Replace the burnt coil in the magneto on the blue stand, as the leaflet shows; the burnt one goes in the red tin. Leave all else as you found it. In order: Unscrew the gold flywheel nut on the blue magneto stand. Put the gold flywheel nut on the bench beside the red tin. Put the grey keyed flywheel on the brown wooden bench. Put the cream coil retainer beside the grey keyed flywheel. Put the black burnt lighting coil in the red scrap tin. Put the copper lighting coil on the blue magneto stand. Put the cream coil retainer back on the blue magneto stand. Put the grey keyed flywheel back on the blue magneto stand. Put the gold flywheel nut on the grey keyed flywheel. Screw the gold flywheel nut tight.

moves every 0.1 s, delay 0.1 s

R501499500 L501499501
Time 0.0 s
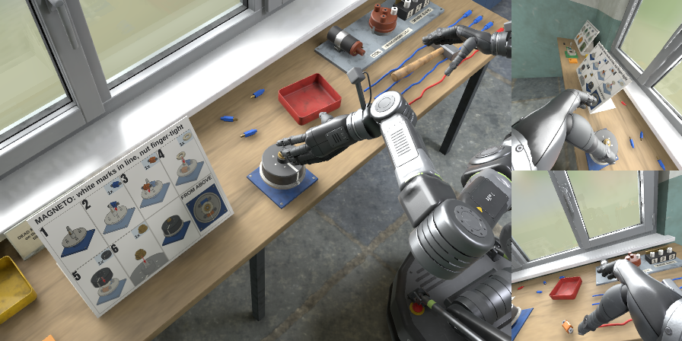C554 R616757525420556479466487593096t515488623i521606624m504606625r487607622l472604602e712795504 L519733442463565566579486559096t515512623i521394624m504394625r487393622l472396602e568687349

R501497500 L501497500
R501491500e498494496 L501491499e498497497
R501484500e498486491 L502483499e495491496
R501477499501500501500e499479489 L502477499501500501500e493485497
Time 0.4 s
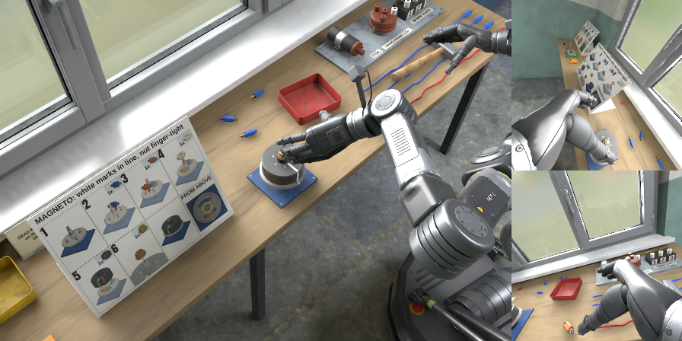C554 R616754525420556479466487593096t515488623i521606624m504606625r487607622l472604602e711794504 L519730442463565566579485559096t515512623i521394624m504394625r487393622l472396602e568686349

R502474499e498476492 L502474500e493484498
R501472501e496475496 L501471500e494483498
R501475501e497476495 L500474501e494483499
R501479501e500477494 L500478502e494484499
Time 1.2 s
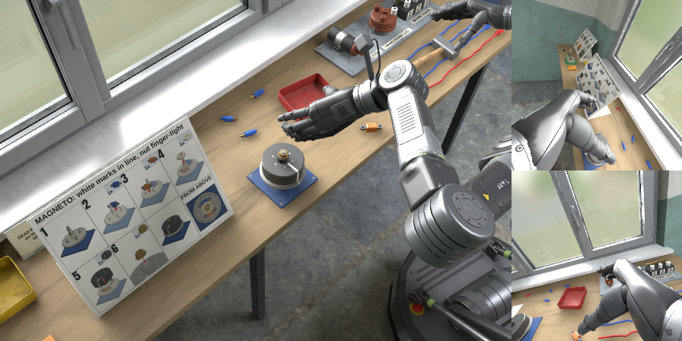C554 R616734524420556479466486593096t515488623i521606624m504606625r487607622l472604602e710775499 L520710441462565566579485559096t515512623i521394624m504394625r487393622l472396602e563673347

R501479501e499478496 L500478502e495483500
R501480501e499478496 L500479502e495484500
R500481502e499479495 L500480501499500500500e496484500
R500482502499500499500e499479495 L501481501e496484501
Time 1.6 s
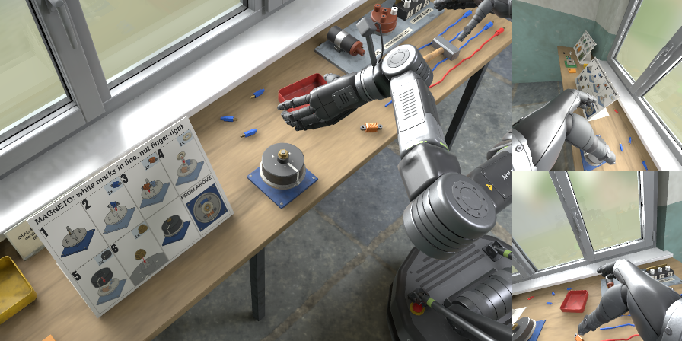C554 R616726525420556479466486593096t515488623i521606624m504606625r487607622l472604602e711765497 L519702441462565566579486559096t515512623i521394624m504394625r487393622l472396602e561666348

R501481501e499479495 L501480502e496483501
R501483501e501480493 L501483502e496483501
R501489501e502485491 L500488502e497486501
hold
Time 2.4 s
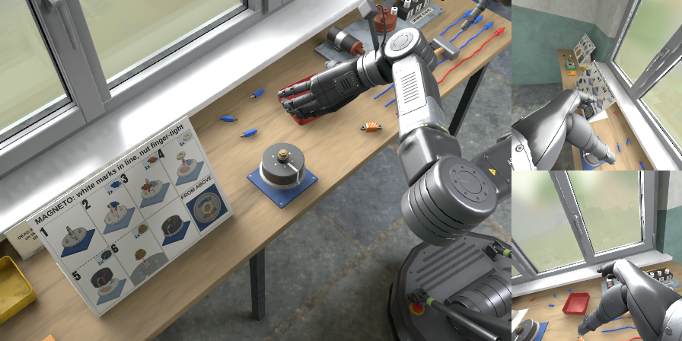C554 R616718525420557479466487593096t515488623i521606624m504606625r487607622l472604602e711755493 L519694442463565566579486559096t515512623i521394624m504394625r487393622l472396602e559657348

hold
B502504503
B505511508
B508519514
B511527520
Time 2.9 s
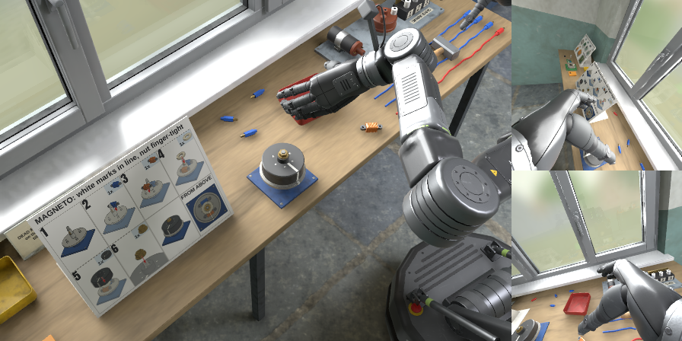C554 R614718524420556478465487593096t515488623i521606624m504606625r487607622l472604602e708755493 L518694440462565565579486560096t515512623i521394624m504394625r487393622l472396602e557657347

B515535526
B518541531
B519546534
B521552538
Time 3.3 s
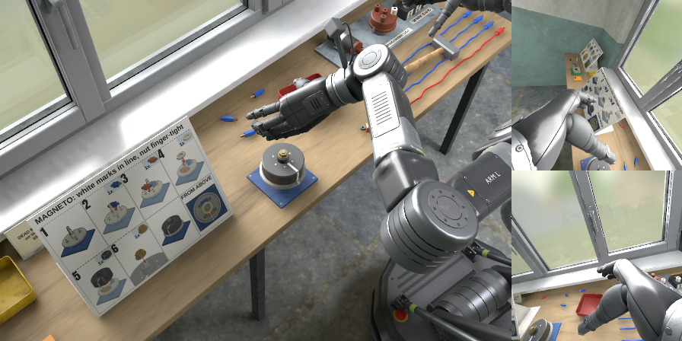C554 R590718517422556472458487590096t515488623i521606624m504606625r487607622l472604602e687755494 L501694426457565562574486566096t515512623i521394624m504394625r487393622l472396602e548657336

B522556541
B523559543
B524561545
B525561546
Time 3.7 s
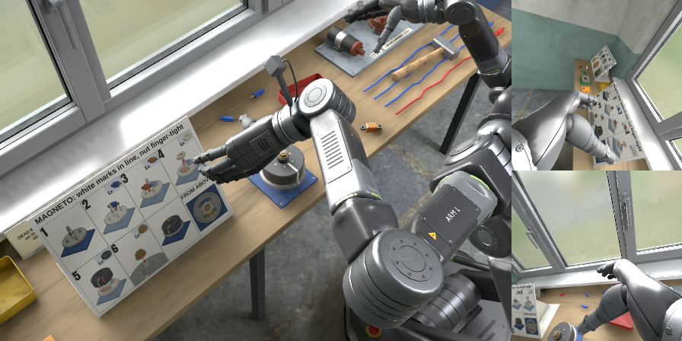C554 R553718502426557463447487584096t515488623i521606624m504606625r487607622l472604602e652755491 L475694401450565557565486574096t515512623i521394624m504394625r487393622l472396602e534657317

B525561545
B524561545
B523558543
B522554540
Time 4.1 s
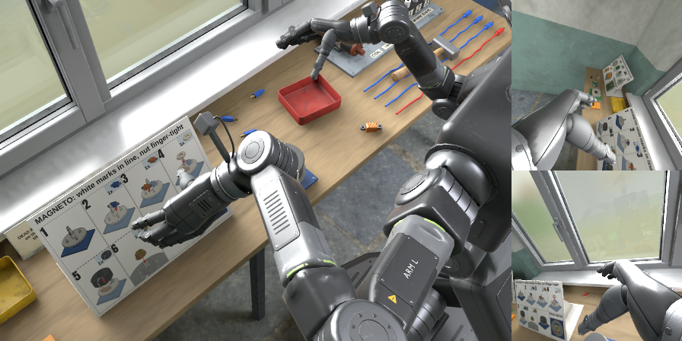C554 R513718481432557453436487576096t515488623i521606624m504606625r487607622l472604602e614755482 L451694369442565549554486583096t515512623i521394624m504394625r487393622l472396602e521657295

B521551537
B518545533
B516539529
B514532524
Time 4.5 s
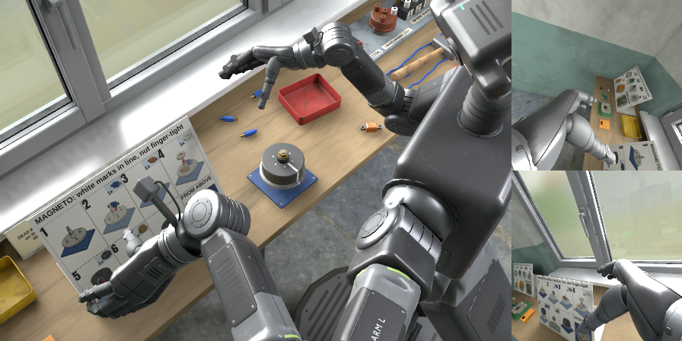C554 R484718458438557446428487568096t515488623i521606624m504606625r487607622l472604602e584755472 L434694341437565542545486588096t515512623i521394624m504394625r487393622l472396602e512657275

B511524518
B507517513
B503509507
hold
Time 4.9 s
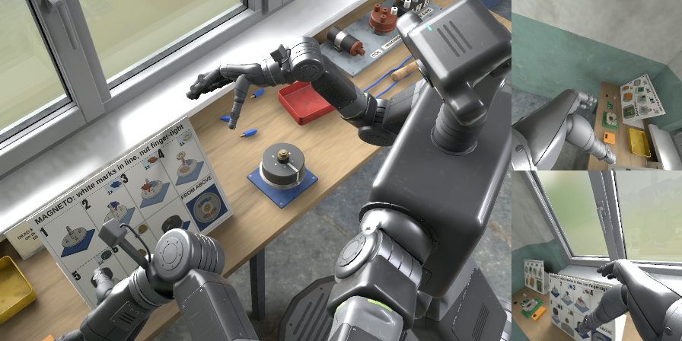C554 R470718446442557442424487564096t515488623i521606624m504606625r487607622l472604602e569755465 L427695325435565539539486591096t515512623i521394624m504394625r487393622l472396602e509657264

hold
hold
L499499500
hold
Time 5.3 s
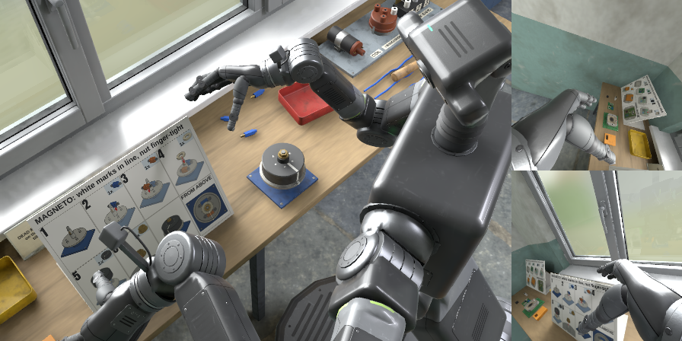C554 R470718445442556442424487564096t515488623i521606624m504606625r487607622l472604602e568755465 L428694325435565538539486591096t515512623i521394624m504394625r487393622l472396602e509657263

hold
hold
hold
hold
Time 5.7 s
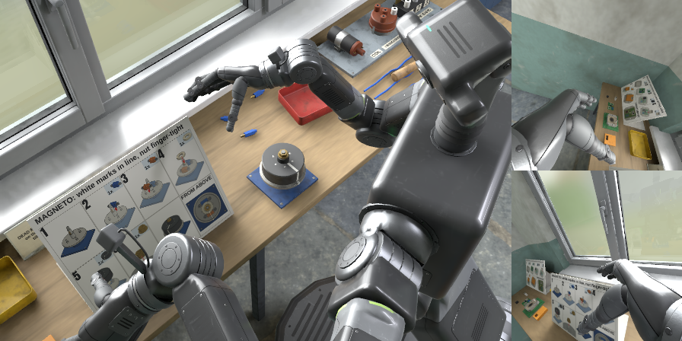C554 R469718444442557442424487564096t515488623i521606624m504606625r487607622l472604602e568755464 L427694324435565538539486591096t515512623i521394624m504394625r487393622l472396602e509657263

hold
hold
Ri499500500m500493500r500499500
Ri497500500m500467494r500480501l501492504
Ri495500500m501444473r501448487l503463506
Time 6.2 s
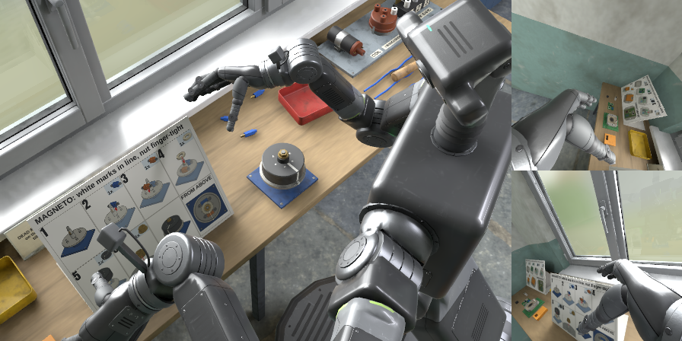C554 R470718445442557442424487564096t515488623i521606624m504605625r487606622l472604602e568755465 L428694324435565538539486591096t515512623i521394624m504394625r487393622l472396602e509657263

Ri495500500m502449457r502437457l507439486
Rm501472460r502458447l506446460
Rm501492478r502486460l505473455
Rm501498493r501499487l501496473
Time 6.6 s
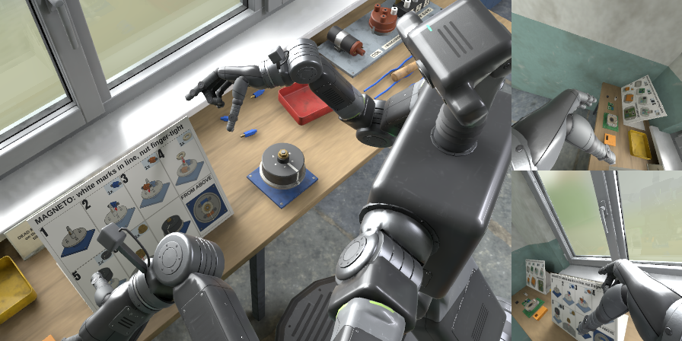C554 R470718445442557442424487564072t515488623i516605624m505545585r489541584l478543590e568755465 L428694324435565538539486591096t515512623i521394624m504394625r487393622l472396602e509657263

Rm500499495r500500498l500500491
Rr500500498
Rr500500498l500500498
Rm500500499r500500498
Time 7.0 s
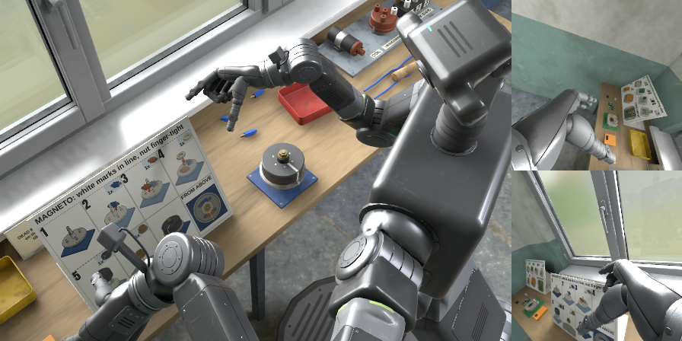C554 R470718445442557442424487564072t515488623i515605624m506543576r490540569l479538563e568755465 L428694324435565538539486591096t515512623i521394624m504394625r487393622l472396602e509657263

R501503502501501499500t500504501i500490502r500500498l500501497
R503512505502504495500t500510502i500485502
R507523509504507490500t500511501i500484501
R511534512507511485500t500513500i500488500
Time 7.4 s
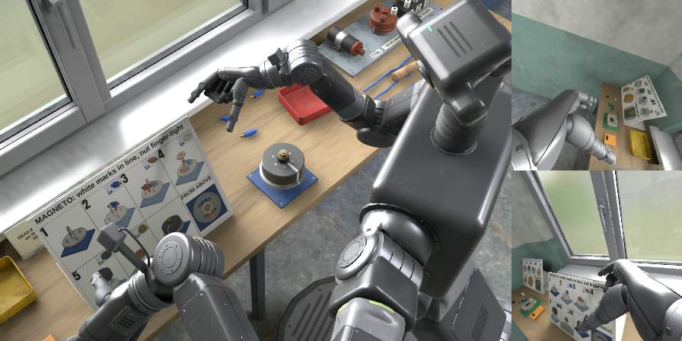C554 R470720445442559444425488565063t515492624i515596626m506543575r490540566l479539560e568755464 L428694324435565538539486591096t515512623i521394624m504394625r487393622l472396602e509657263

R515540514508513482500t500510500i500490500
R519541515508514481500t500511500i500495500
R523539516509514481500t500505500i500496500
R526536515509514481500t500504500
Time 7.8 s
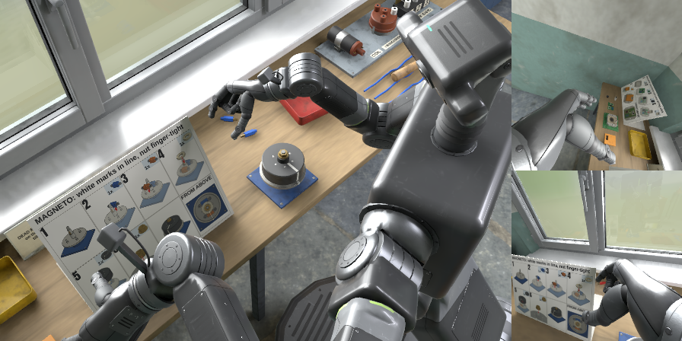C554 R477737451450577461436498577042t515506625i515583626m506543575r490540566l479539559e572756464 L428694324435565538539486591096t515512623i521394624m504394625r487393622l472396602e509657263

R529534514509515480500t500503500
R532531513509515480500t500503500
R533527512509514481500t500504500i500494500m500500499
R530520509508512484500t500499500i500500499e503507484
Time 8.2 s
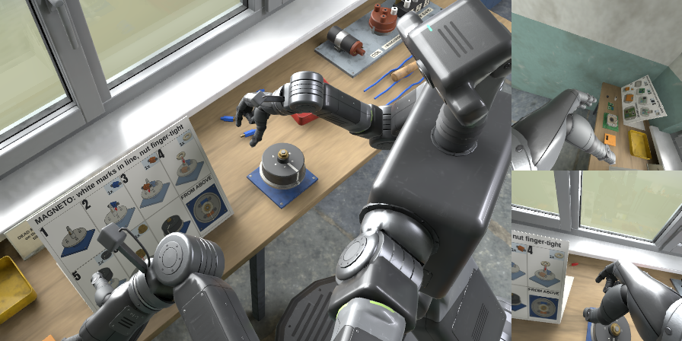C554 R490752458468593481455503589036t515511625i515581626m506543575r490540566l479539559e575757463 L428694324435565538539486591096t515512623i521394624m504394625r487393622l472396602e509657263

R527515507507510486500t500501500i500501500e501518444
R528517506506510485500e503520424
R532521505506511484500m500500501e508513435
R528522504506509486500e512506459
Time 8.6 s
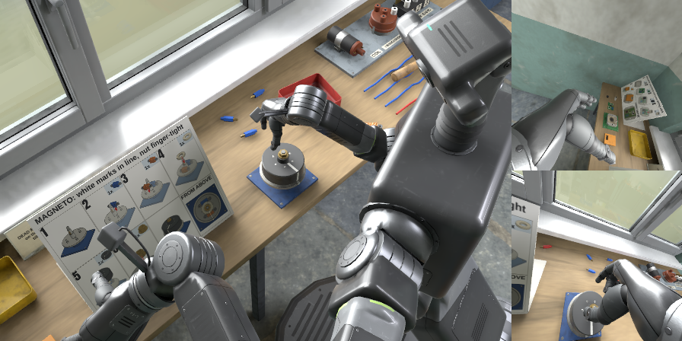C554 R503761461487599494471502596035t515512625i515581625m506543574r490540566l479539559e576763445 L428694324435565538539486591096t515512623i521394624m504394625r487393622l472396602e509657263

R515521503504505492500e513504480
R505517503
hold
R499502501
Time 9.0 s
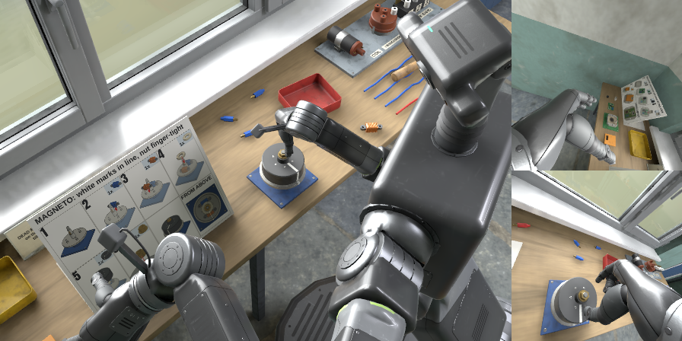C554 R511769462500600500479500598034t515513625i515581626m506543575r490540566l479539559e581765434 L428694324434565538539486591096t515512623i521394624m504394625r487393622l472396602e509657263

hold
hold
hold
hold
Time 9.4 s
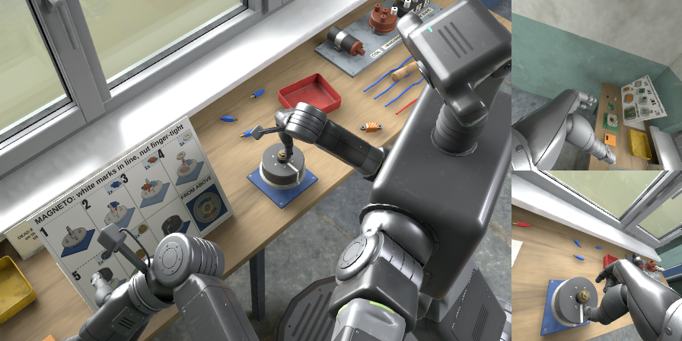C554 R511770462500600500479500598034t515513625i515581626m506543575r490540566l479539559e582765434 L428694324435565538539486591096t515512623i521394624m504394625r487393622l472396602e509657263

hold
hold
hold
R500500502
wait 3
R499505502t500505500i500495500
R499510503
R500513503i500495500
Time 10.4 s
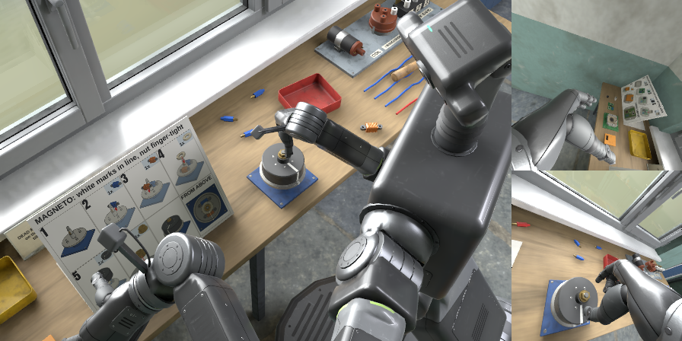C554 R511770463500600500479500598033t515514625i515580626m506543575r490540566l479539559e582765434 L428694324435565538539486591096t515512623i521394624m504394625r487393622l472396602e509657263

R500513503500501500500t500504500i500495500
R499511502t500504500i500494500
R500510501t500504500i500494500
R500508501t500504500i500494500
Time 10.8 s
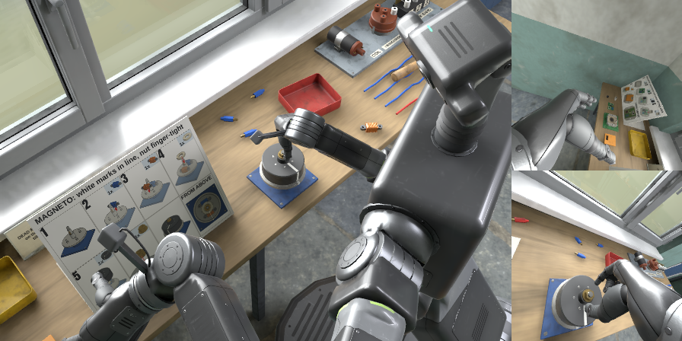C554 R511776463500600500480500598024t515519625i515573626m506543575r490540566l479539559e585766433 L428694324435565538539486591096t515512623i521394624m504394625r487393622l472396602e509657263

R500506502t500505500i500494500
R499503502t500505500i500494500
Rt500505500i500494500
Rt499505500i500494500
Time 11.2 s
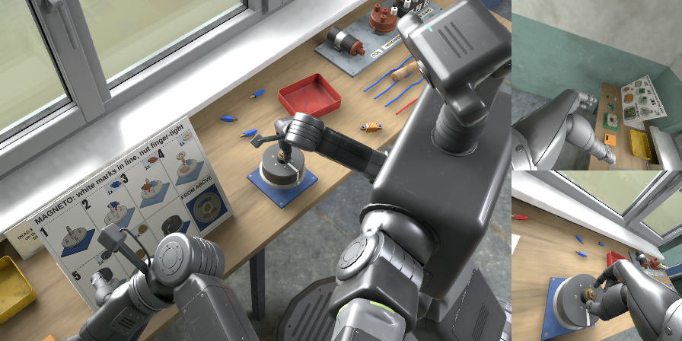C554 R511778463500600500480500598015t516524625i516566626m506543575r490540566l479539559e586766433 L428694324435565538539486591096t515512623i521394624m504394625r487393622l472396602e509657263

Rt499505500i500494500
R500500501t500505500i501494500
Rt500501500i500496500
Rt501515495i502484494m500500498r500500499l500500499
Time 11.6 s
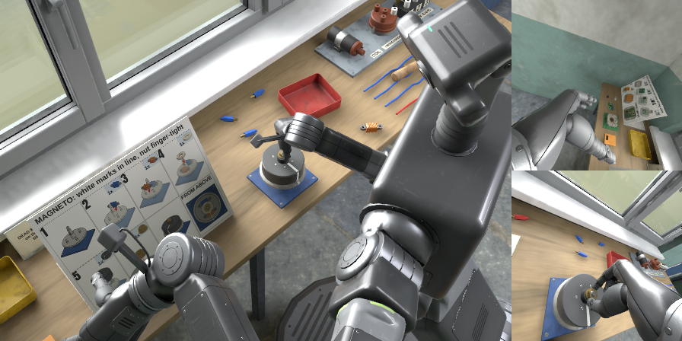C554 R511778463500600500480500598008t515529625i516561626m506543575r490540566l479539559e586766432 L428694324435565538539486591096t515512623i521394624m504394625r487393622l472396602e509657263

Rt503529488i505471485m500500497r500500497l501500497
Rt505539481i508462477m500500497
Rm500500497r500500497
Rt505539481m500500497r500500497l501500498
Ri508463478m500500497l501500498
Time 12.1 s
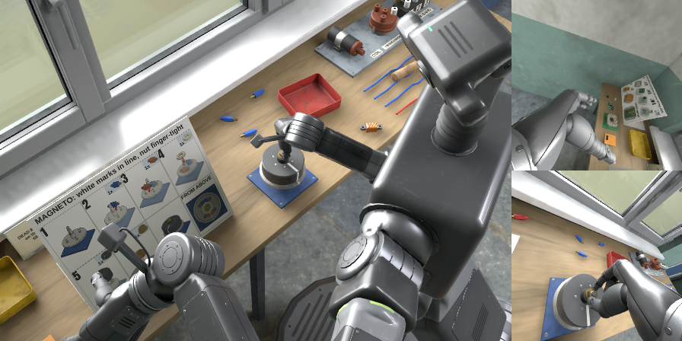C554 R511778463500600500480500598005t515531624i516558625m506544571r490540563l479539557e586766432 L428694324435565538539486591096t515512623i521394624m504394625r487393622l472396602e509657263

Rm500500497r500500497l500500498
Rm500500497r500500497l500500498
hold
Rm500500497r500501498l500501498
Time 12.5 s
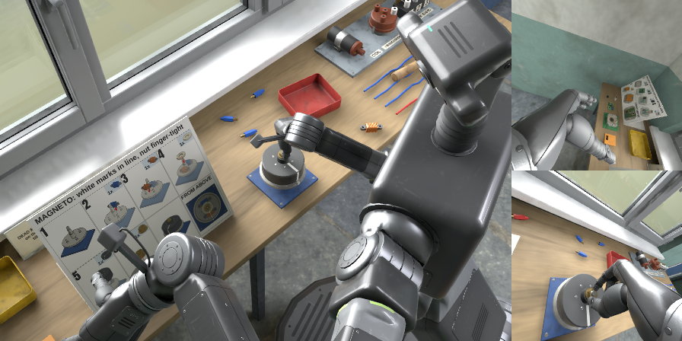C554 R511778463500600500480499598005t515531624i516558625m506544567r490540559l479539554e586766432 L428694324435565538539486591096t515512623i521394624m504394625r487393622l472396602e509657263

hold
R500500501499499500500m500500497r500501498l500501498
R500500500499492500500
R500500501500484500500
R499500501500477500500m500501499r499502499l500501499
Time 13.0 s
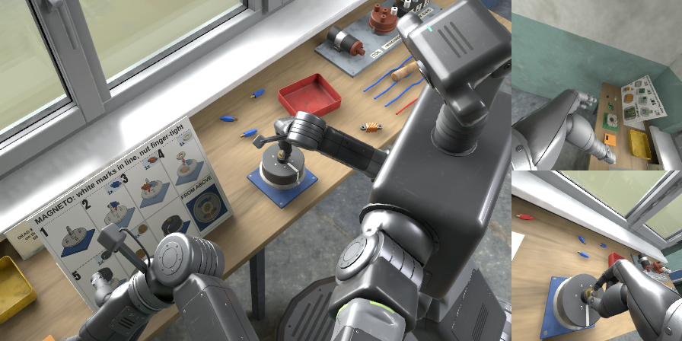C554 R511778463500600500473500596005t516531624i516558625m506544564r491541557l478541551e587766433 L428694324435565538539486591096t515512623i521394624m504394625r487393622l472396602e509657263

R499499501500473500500e521497535
R499500501500468500500e524493548
R498500501499463500500t498538481r500501500
R497500500499455500500
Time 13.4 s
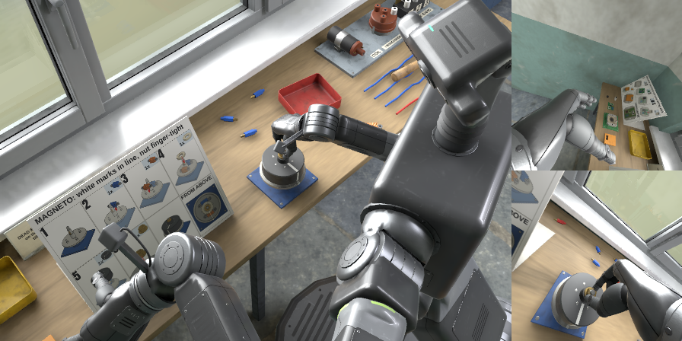C554 R511778464500600501436500576004t524532624i516558625m506545563r490542556l478542551e597765447 L428694324435565538539486591096t515512623i521394624m504394625r487393622l472396602e509657263

R497500499499448500500e527476558
R498500499499444500500t493537481i508462477
R499500500499445500500
R500500501499445500500e502465552
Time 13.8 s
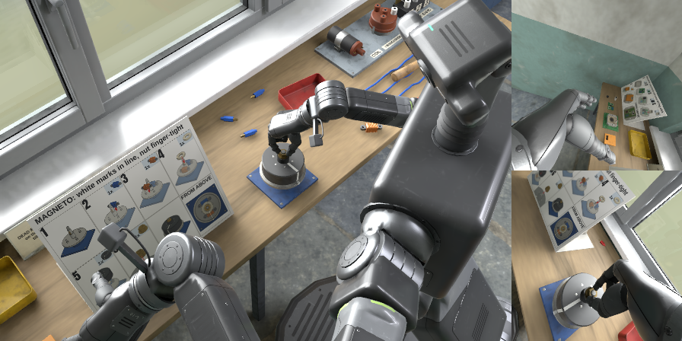C554 R510778463501600501401500511005t516532624i516559626m506545563r490543556l478542551e607755470 L428694324435565538539486591096t515512623i521394624m504394625r487393622l472396602e509657263

R500500502499445500500
R500500503499445500500e479475532
R499500504499444499500t507537482
R499500504499444499500
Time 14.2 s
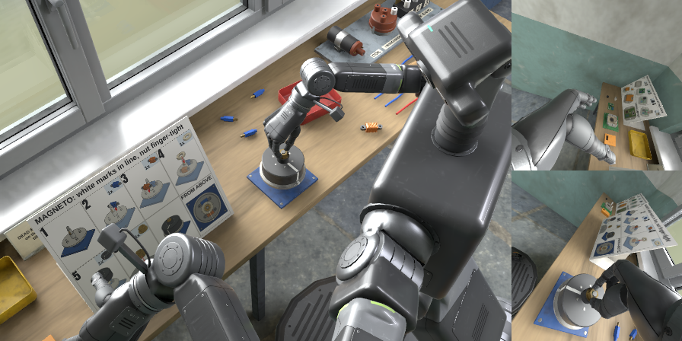C554 R510778462500600501424500436004t510532623i517559626m506545563r490543556l478542551e604742488 L428694324434565538539486591096t515512623i521394624m504394625r487393622l472396602e509657263

R499500504500444500500
R499500503500444500500
R498500503500444500500t509537482
R498500503501444499500e448487499
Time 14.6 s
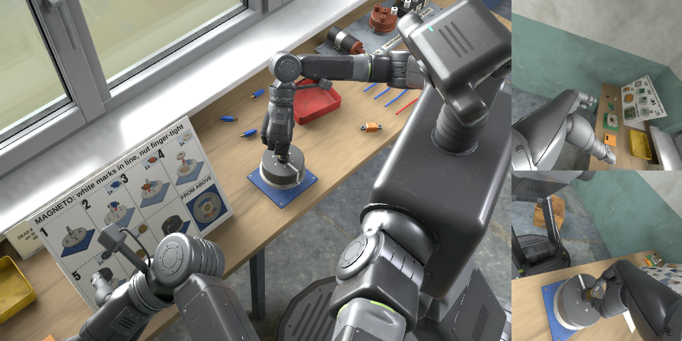C554 R511778462499600500494500400004t511532624i517559626m506545563r490543556l478542551e586738493 L428694324434565538539486591096t515512623i521394624m504394625r487393622l472396602e509657263

R498500502501443500500e449474505
R498500502501444500500e451462509
R499500502501444500500e453457507
R499500502501444500500e456456503
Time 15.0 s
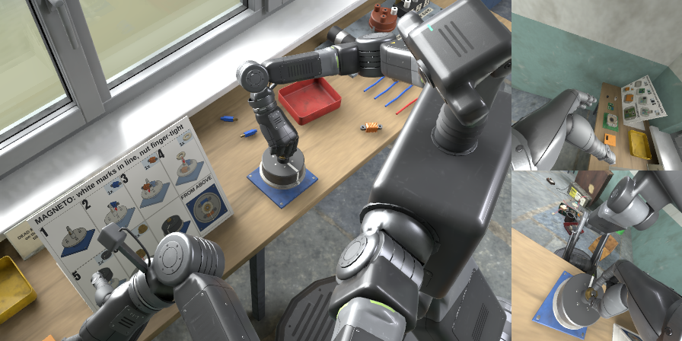C554 R511778462499600499569500428005t514532624i516559626m506545563r490543556l478542551e566728496 L428694324434565538539486591096t515512623i521394624m504394625r487393622l472396602e509657263

R498500502501444500500e457453499
R498499502501444500500e459453494
R498499502501447500500e464454491
R498500502501466500500
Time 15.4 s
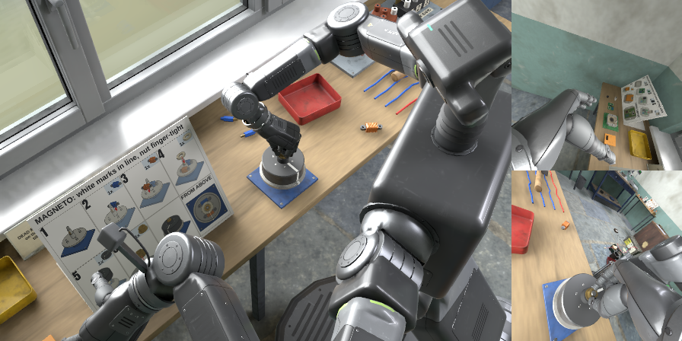C554 R511778463500600499600500500005t514532624i516559626m506545563r490543556l478542551e549709496 L428694324434565538539486591096t515512623i521394624m504394625r487393622l472396602e509657263

Re490488496
Rt508537481
hold
R500500501500500500500
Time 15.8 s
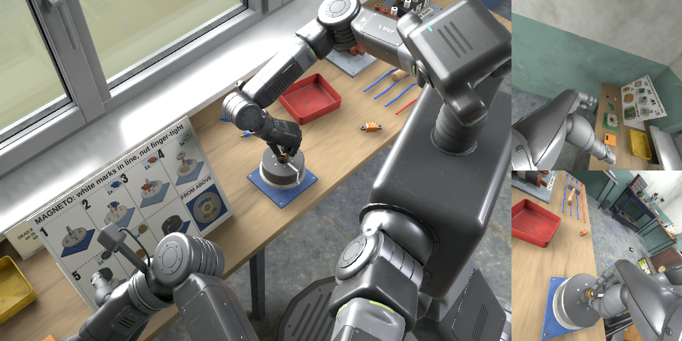C554 R511778463501600499598500520005t513532624i516559626m506545563r490543556l478542551e544701495 L428694324435565538539486591096t515512623i521394624m504394625r487393622l472396602e509657263

hold
hold
hold
R501500501500500500500
hold
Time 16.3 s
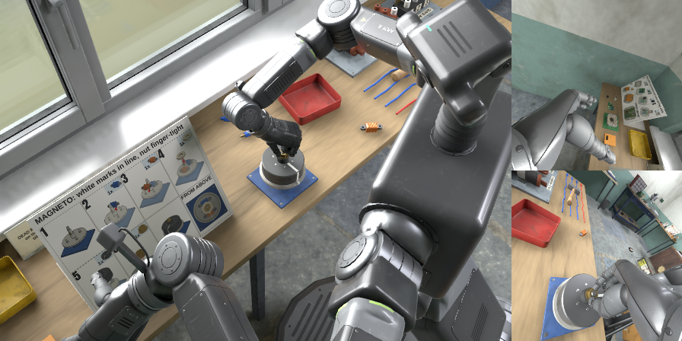C554 R511778463501600499598499520005t513532624i516559626m506545563r490543556l478542551e544701495 L428694324435565538539486591096t515512623i521394624m504394625r487393622l472396602e509657263

Rt509538481
hold
Rt509537483i507464479
R500500501t504519494i503481493
R498499501501500501500t499500500i500501500
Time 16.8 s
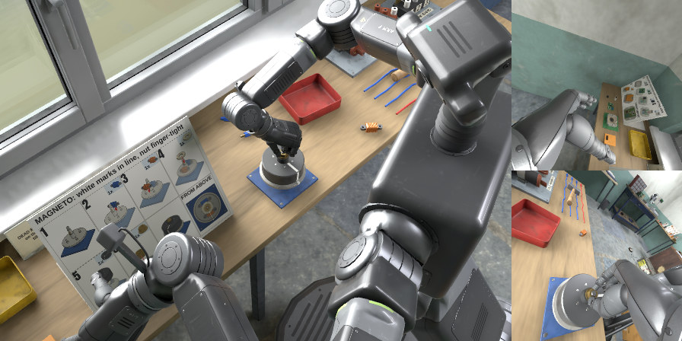C554 R511778463501600499598499520005t514532624i516558626m506545563r490543556l478542551e544701495 L427694324435565538539486591096t515512623i521394624m504394625r487393622l472396602e509657263

R498500501501501502500t499499500
Rt499498500i499501500
R499500501500514500500i499500499
R499500501500534500500t501497499i500501499
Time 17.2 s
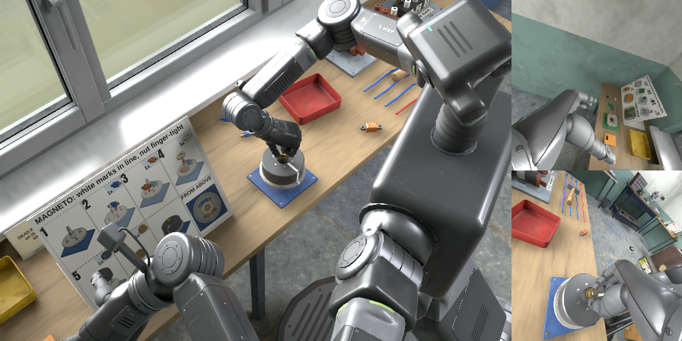C554 R511778463500600500598500519008t513530624i516562626m506545563r490543556l478542551e544701495 L428694324435565538539486591096t515512623i521394624m504394625r487393622l472396602e509657263

R499500501500549500500t501495500i499506499m500501503r500499502l500499501e519506512
R500499500500555501500i499506499m500498507r500498506l501498505
R500499500500556501500t501498500i499505499m500499504r500499504l500499504
R501499501499556500500t501500500i500502500m500499506r500499503l501499506e537504520
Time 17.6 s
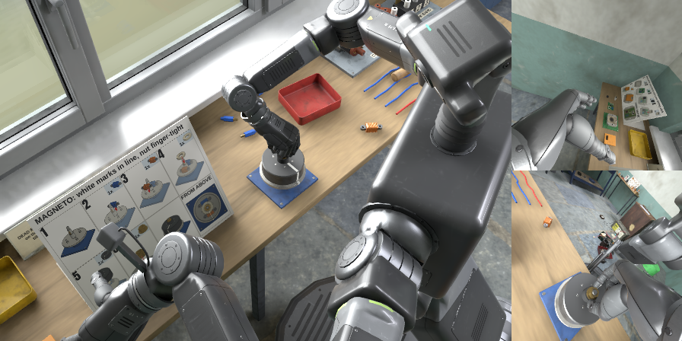C554 R510778463500600501591500458015t514526624i515568625m506545566r490542558l478540552e551704499 L427694324435565538539486591096t515512623i521394624m504394625r487393622l472396602e509657263

R501499501499556500500i500499500m500500505r500498504
R501500501499557501500m500500505l501499504e545500519
R501500501500557501500i500498500l500500502
R501499502500556501500r500500502
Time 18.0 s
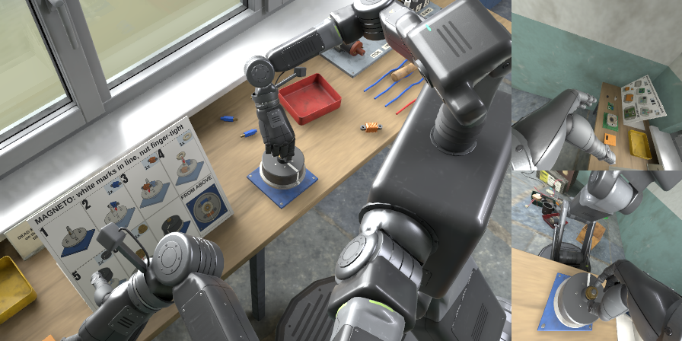C554 R510778463501600501530500404015t515526624i515569625m506543573r490539564l479539558e567705507 L427694324435565538539486591096t515512623i521394624m504394625r487393622l472396602e509657263

R501499501500553501500m500500501e543493511
R501499500500547501500r500501501
R501499500500543501500r500501501
R501500500500539501500
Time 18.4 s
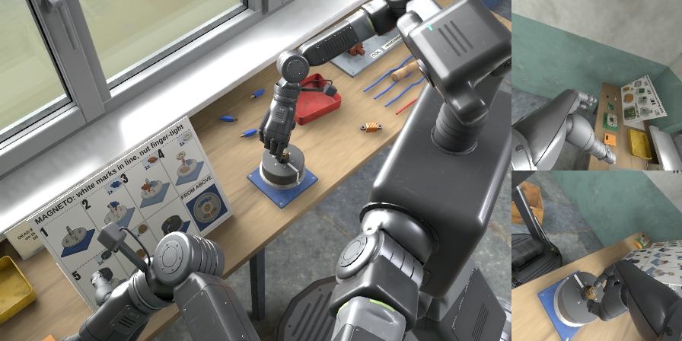C554 R510778464501600501455501411015t515526624i515568625m506543574r490540565l479539559e585702511 L428694324435565538539486591096t515512623i521394624m504394625r487393622l472396602e509657263

R501500499499535501500
R501499499499533501500e520511498
R501499500500534500500e522525494
R500500501500538500500e520535489
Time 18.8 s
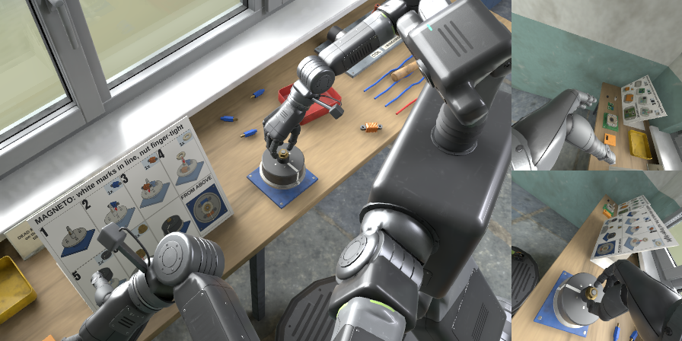C554 R510778463500600500416500446015t515526624i515568625m506543574r490540566l479539559e594703512 L428694324435565538539486591096t515512623i521394624m504394625r487393622l472396602e509657263

R499500501500540500500e516541485
R500500501501546500500
R500500501501552500500
R499499501501556501500
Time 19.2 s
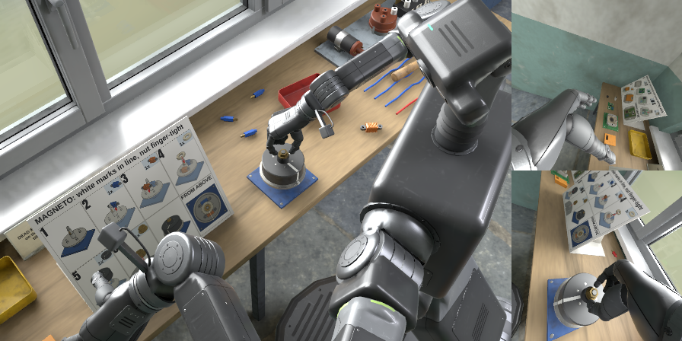C554 R511779463501600500400501503015t515526624i515568625m506543574r490540566l479539559e600718506 L428694324435565538539486591096t515512623i521394624m504394625r487393622l472396602e509657263

R499499501501556500500
R500500500501541500500
R500500500501519499500
R500500501501505499500
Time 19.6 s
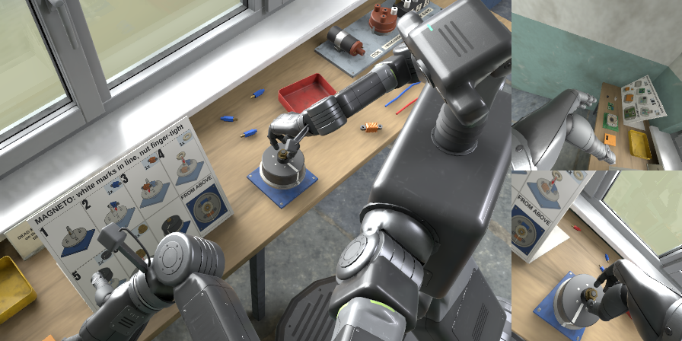C554 R510778463499600499428500569015t515526624i515568625m506543574r490540566l479539559e591735496 L428694324435565538539486591096t515512623i521394624m504394625r487393622l472396602e509657263

hold
hold
Rt501503500i500496500
R500500500500499500500
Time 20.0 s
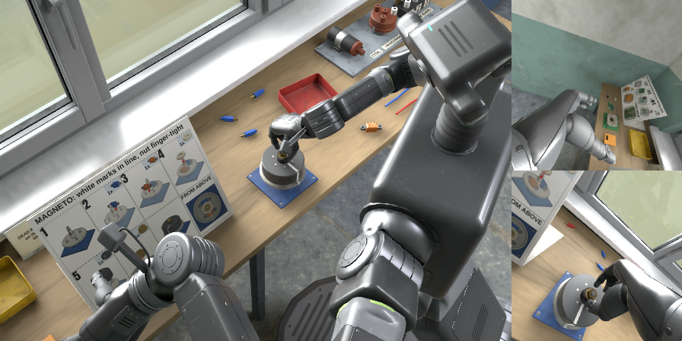C554 R511778463500600500431500572015t515526624i515568625m506543574r490540566l479539559e590736495 L428694324435565538539486591096t515512623i521394624m504394625r487393622l472396602e509657263

R500500501500498500500t500503500i500496500
Rt500503500i500496500
R500500501499498500500i500496500
R500500501499496500500t500503500i500496500
